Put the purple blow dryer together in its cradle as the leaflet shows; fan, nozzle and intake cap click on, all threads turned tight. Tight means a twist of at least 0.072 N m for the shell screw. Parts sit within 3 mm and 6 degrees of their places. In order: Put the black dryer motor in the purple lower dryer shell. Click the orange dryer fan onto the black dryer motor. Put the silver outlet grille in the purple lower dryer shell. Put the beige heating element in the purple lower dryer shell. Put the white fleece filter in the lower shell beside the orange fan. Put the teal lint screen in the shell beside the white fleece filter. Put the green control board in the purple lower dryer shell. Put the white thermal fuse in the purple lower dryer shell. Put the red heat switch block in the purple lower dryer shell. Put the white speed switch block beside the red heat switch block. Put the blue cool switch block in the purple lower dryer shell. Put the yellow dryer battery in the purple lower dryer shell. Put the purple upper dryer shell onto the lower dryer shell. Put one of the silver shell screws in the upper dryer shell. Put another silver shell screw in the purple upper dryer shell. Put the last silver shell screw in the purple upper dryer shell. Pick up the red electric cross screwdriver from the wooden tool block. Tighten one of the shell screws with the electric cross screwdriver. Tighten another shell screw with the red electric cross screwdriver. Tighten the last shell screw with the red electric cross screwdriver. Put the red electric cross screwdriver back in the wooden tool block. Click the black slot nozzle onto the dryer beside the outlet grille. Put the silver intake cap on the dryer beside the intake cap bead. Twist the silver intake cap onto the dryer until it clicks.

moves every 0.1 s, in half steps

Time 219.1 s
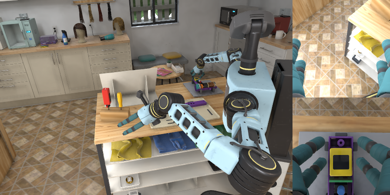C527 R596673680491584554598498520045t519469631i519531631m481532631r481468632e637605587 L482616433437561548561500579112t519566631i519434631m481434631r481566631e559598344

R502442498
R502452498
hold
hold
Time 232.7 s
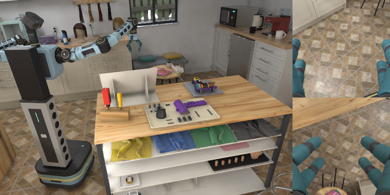C527 R469611688500600500401500514055t519464631i519535631m481535631r481464632e416587641 L239616761537561570588500453112t519566631i519434631m481434631r481566631e164598666

B558514481
B556513481
B552513482
B548512484
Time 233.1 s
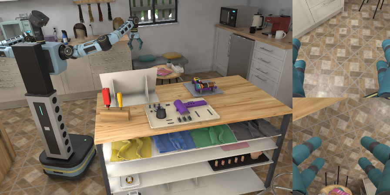C527 R471611702500600500402500519055t519464631i519535631m481535631r481464632e415587658 L245616787541561568585500448112t519566631i519434631m481434631r481566631e165598697

B544511486
B540510487
B535509488
B529507490
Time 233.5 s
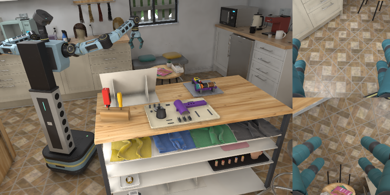C527 R472611712500600499403500523055t519464631i519535631m481535631r481464632e414587671 L249616805544561566583500445112t519566631i519434631m481434631r481566631e166598719

B524506492
B518505494
B512503496
B507501498
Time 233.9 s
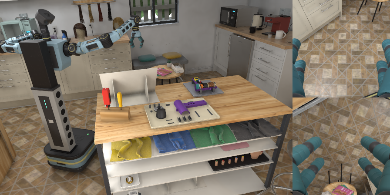C527 R472611716500600500403500524055t519464631i519535631m481535631r481464632e414587677 L251616813545561565583500444112t519566631i519434631m481434631r481566631e167598730

B504500497
B507499492
B513498483
B522496474
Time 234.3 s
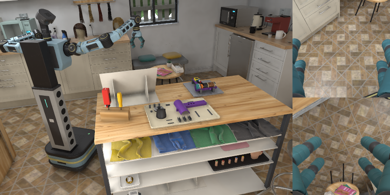C527 R475611712500600500404500528055t519464631i519535631m481535631r481464632e416587677 L257616817547560564580500441112t519566631i519434631m481434631r481566631e170598737

B529494465
B536492457
B542491449
B547490443
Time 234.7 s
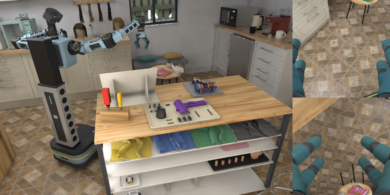C527 R485611702500600500408500540055t519464631i519535631m481535631r481464632e421587674 L284616835555561557572500430112t519566631i519434631m481434631r481566631e185598764

B552488437
B556487432
B559486428
B561485426
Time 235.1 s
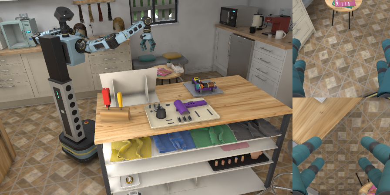C527 R498611682500600500419500558055t519464631i519535631m481535631r481464632e429587668 L328616853566561544556500417112t519566631i519434631m481434631r481566631e215598803

B562485425
B562485424
B562485425
B561485427
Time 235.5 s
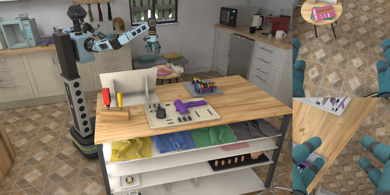C527 R507611658500600500434500575055t519464631i519535631m481535631r481464632e437587659 L380616863574561529536500407112t519566631i519434631m481434631r481566631e258598839

B558486430
B554487434
B550489439
B546490445
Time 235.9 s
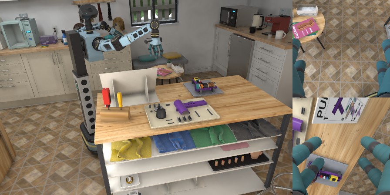C527 R511611636500600500449500586055t519464631i519535631m481535631r481464632e442587651 L425616861578561514518500402112t519566631i519434631m481434631r481566631e302598861

B540491452
B533493459
B526495467
B520496476
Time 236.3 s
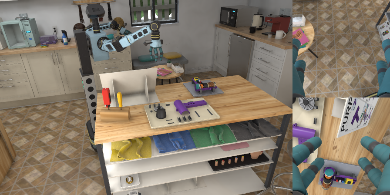C527 R511611622500600500459500591055t519464631i519535631m481535631r481464632e444587645 L451616856579561505506500400112t519566631i519434631m481434631r481566631e331598871

B512497486
hold
hold
hold
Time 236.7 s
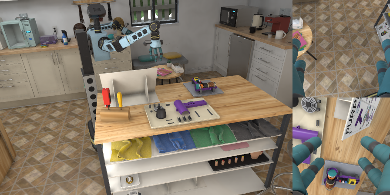C527 R510611620500600500461500592055t519464631i519535631m481535631r481464632e444587643 L454616855579561504505500400112t519566631i519434631m481434631r481566631e337598873

hold
hold
hold
hold
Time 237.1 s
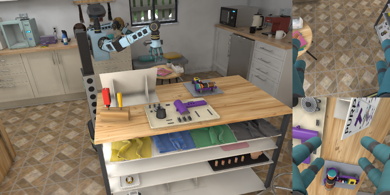C527 R511611621500600500461500592055t519464631i519535631m481535631r481464632e444587643 L454617855579561504505500400112t519566631i519434631m481434631r481566631e338598873

hold
hold
hold
hold
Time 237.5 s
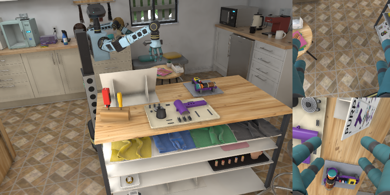C527 R510611621500600500461500592055t519464631i519535631m481535631r481464632e444587643 L454616855579561504505500400112t519566631i519434631m481434631r481566631e338598873

B501500500
B505498498
B514495495
B524491492
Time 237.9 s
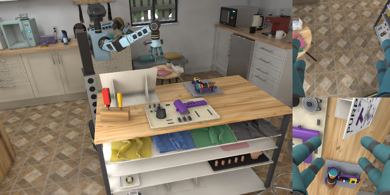C527 R512610620500600500461500592055t519464631i519535631m481535631r481464632e446587643 L458616855580560503504500400112t519566631i519434631m481434631r481566631e341598873

B533487489
B541484487
B548482485
B553480483
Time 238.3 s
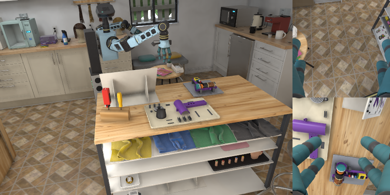C527 R527611614500600500465500594055t519464631i519535631m481535631r481464632e460587640 L483616851580561500500500400112t519566631i519434631m481434631r481566631e364598874

B557478481
B559477480
B560477480
B560477480
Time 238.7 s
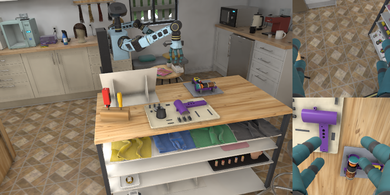C527 R546611605500600500471500596055t519464631i519535631m481535631r481464632e481587635 L516616844579561495494500400112t519566631i519434631m481434631r481566631e398598874

B558478481
B553480483
B547482484
B541484486
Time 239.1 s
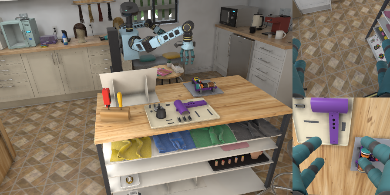C527 R563611596499600500476500597055t519464631i519535631m481535631r481464632e499587629 L544616836579561491489500401112t519566631i519434631m481434631r481566631e429598872

B534487489
B525491492
B515495495
hold
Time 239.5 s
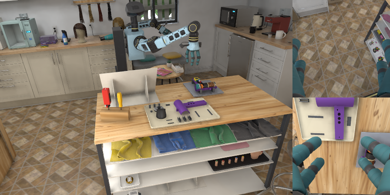C527 R570611592499600500478500598055t519464631i519535631m481535631r481464632e507587626 L556617833579561490487500401112t519566631i519434631m481434631r481566631e444598871

hold
hold
hold
hold
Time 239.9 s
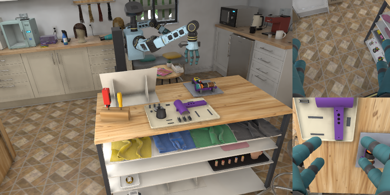C527 R568611592500600500478500597055t519464631i519535631m481535631r481464632e508587626 L555616833579561490487500401112t519566631i519434631m481434631r481566631e444598871

hold
hold
hold
R494548500
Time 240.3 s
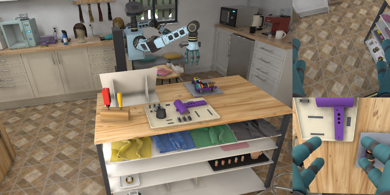C527 R569611592500600500478500597055t519464631i519535631m481535631r481464632e508587626 L555616833579561490487500401112t519566631i519434631m481434631r481566631e444598871

R494598498
R493640495
R492654492
R490656492
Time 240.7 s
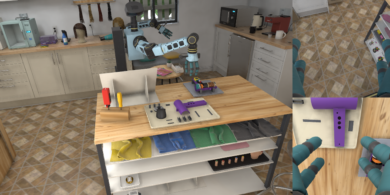C527 R568633591499600500478500597055t519464631i519535631m481535631r481464632e503598623 L555616833579561490487500401112t519566631i519434631m481434631r481566631e444598871

R492656494501502498500e463554489 L497500501
R491656496e467536490
R491658496e476520494
R490654494e489510495
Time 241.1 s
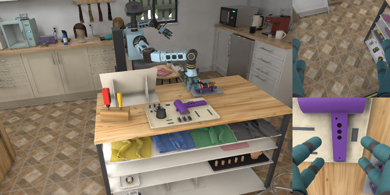C527 R567658590499600500478500598055t519464631i519535631m481535631r481464632e498605622 L555616833579561490487500401112t519566631i519434631m481434631r481566631e444598871

R490644494e503502499
R492622494e513498501
R493594495499502497500
R496558498
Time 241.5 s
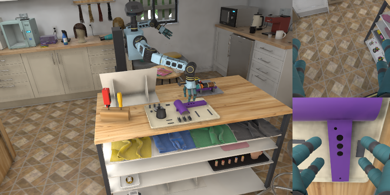C527 R566678589499600500479500598055t519464631i519535631m481535631r481464632e499605622 L555616833579561490487500401112t519566631i519434631m481434631r481566631e444598871

hold
hold
hold
hold
R500514500
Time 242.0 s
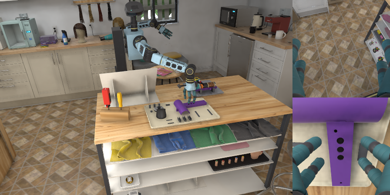C527 R566680589500600499479500598055t519464631i519535631m481535631r481464632e500605622 L555616833579561490487500401112t519566631i519434631m481434631r481566631e444598871

R501530498
R501544498
R500546500500500500500
R497540501
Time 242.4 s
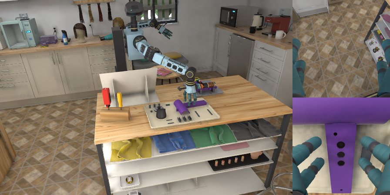C527 R567686589499600500479500598055t519464631i519535631m481535631r481464632e504604623 L556616833579561490487500401112t519566631i519434631m481434631r481566631e444598871

R497530501
R497518501
hold
hold
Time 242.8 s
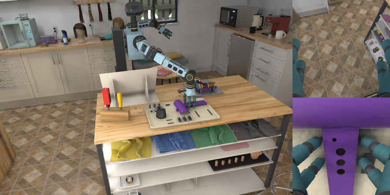C527 R567690589500600500479500598055t519464631i519535631m481535631r481464632e506604624 L555616833579561490487500401112t519566631i519434631m481434631r481566631e444598871

hold
hold
Rt500509500i500491500m500488499r500509499
Rm500485499
Rt500507500i500493500m500488499r500507500
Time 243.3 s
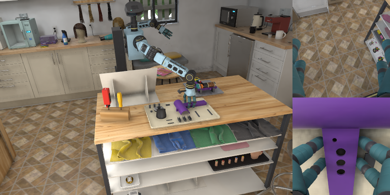C527 R567690589500600500479500598043t519470631i519529631m481528631r481470631e506604624 L555616833579561490487500401112t519566631i519434631m481434631r481566631e444598871

Rt500505500m500494500r500505500
Rt500508499i500495500m500493499r500508500
Rt500510498i500493500m500492499r500511499
Rt500511497i500490499m500490498r500513498
Rt500512497i500488499m500489497r500515497
Rt500512496i500485497m500487496r500515496
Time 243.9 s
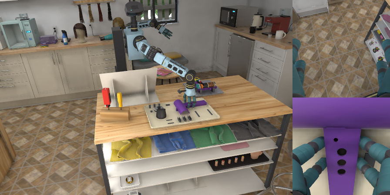C527 R567690589500600500479500598041t519473631i519530632m481529632r481472632e506604624 L555616833579561490487500401112t519566631i519434631m481434631r481566631e444598871

hold
hold
R499494502
R499486502t500499501i500494498m500495500r500501499
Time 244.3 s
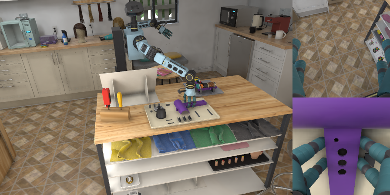C527 R567690589500600500479500598040t519473630i519530632m481530631r481473631e506604624 L555616833579561490487500401112t519566631i519434631m481434631r481566631e444598871

R499474502t500499502i500491497m500492500
R497462501i500490497m500489499
R496454500t500503501i500488497m500487498r500505499
R497450501t500507499i500488497m500488497r500509498
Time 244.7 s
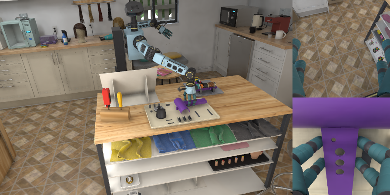C527 R567685589500600500479500598042t519469633i519527631m481527632r481468631e503604623 L555616833579561490487500401112t519566631i519434631m481434631r481566631e444598871

R498462499t500511498i500488498r500514498
hold
Rt500505498i500500501m500501500
R497496501t500507497
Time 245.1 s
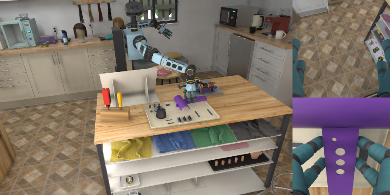C527 R567681589500600500479500598041t519471632i519529631m481528631r481470631e501605622 L555616833579561490487500401112t519566631i519434631m481434631r481566631e444598871

Rt500509496i500497500m500499499
Rt500508496i500492499m500494498
R505472515500492500500i500488497m500490497
R515426537500478500500t500505499i500487497m500489497
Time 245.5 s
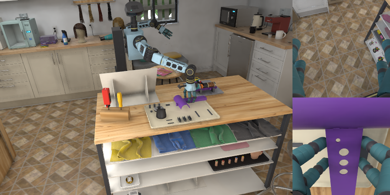C527 R567680589500600500479500598041t519475629i519532632m481532631r481474631e501605622 L555616833579561490487500401112t519566631i519434631m481434631r481566631e444598871

R526384557500464500500
R531360571498454499500
R538362585498446499500
R544378601500436500500
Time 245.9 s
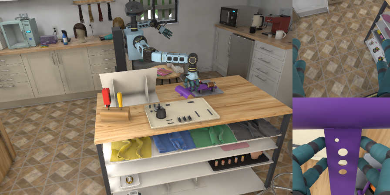C527 R572661599500600499457501590041t519473630i519531631m481531631r481473631e498604622 L555616833579561490487500401112t519566631i519434631m481434631r481566631e444598871

R552406613499428502500
R555438623499422502500
R557464628499418502500
R556484630500418500500
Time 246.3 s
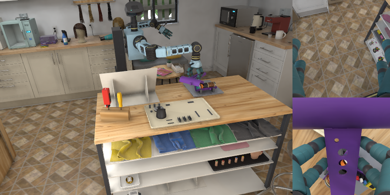C527 R581649618500600498425501566041t519473630i519531631m481531631r481473631e505600623 L556617833579561490487500401112t519566631i519434631m481434631r481566631e444598871

R558494631500416500500
R558500631500418500500
R558510631500418500500
R558524631502418501500
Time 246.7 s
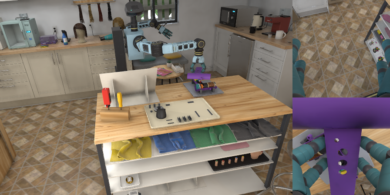C527 R591649638500600498403501526041t519473630i519531631m481531631r481473631e515596628 L555616833579561490487500401112t519566631i519434631m481434631r481566631e444598871

R553538622503422499500e572484545
R546552606503432499500e564492544
R534558579501450498500e548500535
R520560550501468498500e533508525
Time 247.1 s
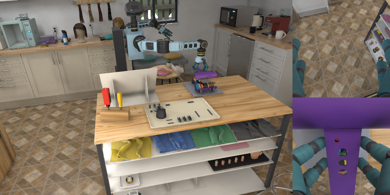C527 R599656656501600498401500487041t519473630i519531631m481531631r481473631e525595635 L556616833579561490487500401112t519566631i519434631m481434631r481566631e444598871

R509558525e518510514
R501558509
R499546502
R498530499
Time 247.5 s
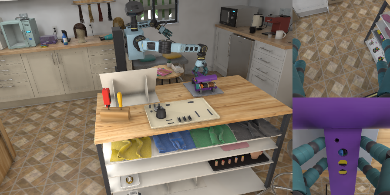C527 R600665659501600498402501480041t519473630i519531631m481531631r481473631e528596637 L555616833579561490487500401112t519566631i519434631m481434631r481566631e444598871

hold
hold
hold
hold
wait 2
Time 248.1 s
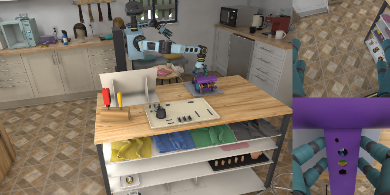C527 R600667659501600499402501480041t519473630i519531631m481531631r481473631e528597637 L555616833579561490487500401112t519566631i519434631m481434631r481566631e444598871

hold
R496498498
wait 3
R500504500
R500508500
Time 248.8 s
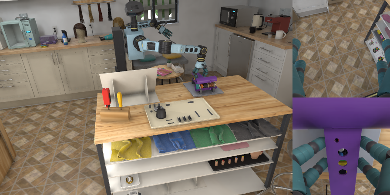C527 R600667659501600499402501480041t519473630i519531631m481531631r481473631e528597636 L555616833579561490487500401112t519566631i519434631m481434631r481566631e444598871

R500510500502500501500
R500510500
R500510500501500503500
R499512502
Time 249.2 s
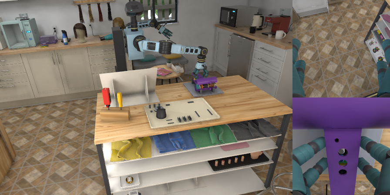C527 R601669659501600499402501480041t519473630i519531631m481531631r481473631e528598637 L555616833579561490487500401112t519566631i519434631m481434631r481566631e444598871

R499512502501502503500
R499512502
R500512500
R501510498
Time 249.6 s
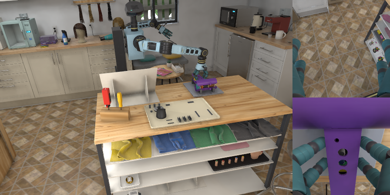C527 R601671659499600500402499481041t519473630i519531631m481531631r481473631e529598638 L555616833579561490487500401112t519566631i519434631m481434631r481566631e444598871

R501510498500500500500
R500508500
R499508502
R497508501
